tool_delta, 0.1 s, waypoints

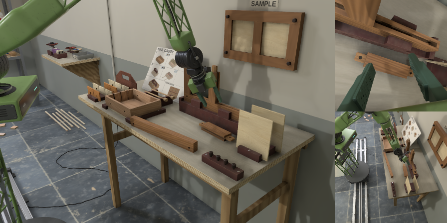R 189 469 1198, 45 88 13, 86 -39 -33, 62. Base. Camera 609, -1 39 92, 100 3 0

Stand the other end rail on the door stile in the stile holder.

R486511507504492484500 B500500500
